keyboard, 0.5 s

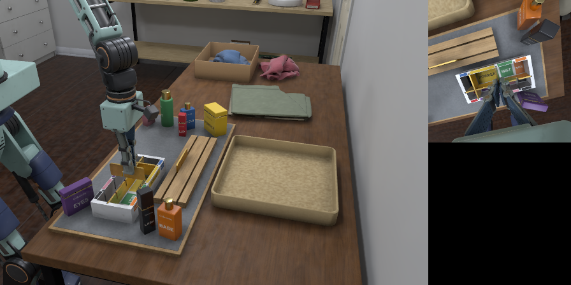R -199 536 790, 0 100 0, -24 0 -97, 3. Camera 1420, 1 51 86, 100 -2 0

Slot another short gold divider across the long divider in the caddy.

> d1 f12 x3
